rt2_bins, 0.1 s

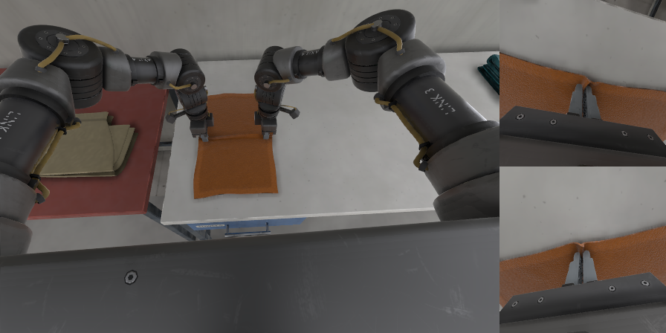R 578 -101 816, 0 0 -100, -100 3 0, 4. L 584 128 816, 0 0 -100, 100 -2 0, 4. Base. Camera 113 -5 1445, 47 -4 -88, -7 -100 0

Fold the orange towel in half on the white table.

0 129 128 132 128 126 128 255 129 128 132 128 126 128 255 128 128 128
